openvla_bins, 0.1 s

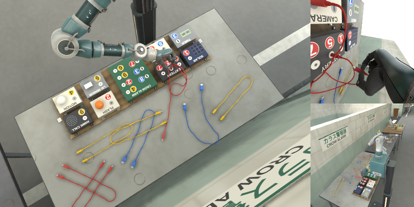R 100 -200 1124, 64 63 44, 62 -76 19, 1, tips 18 35 106, 20 55 108, 7 45 63, -10 43 56, -22 42 51. Base. Camera 1187, 0 -24 -97

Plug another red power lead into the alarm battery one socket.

134 123 134 125 135 147 0 128 128 128 128 128 128 128 128 128 128 128 128 128 128 128 128 128 128
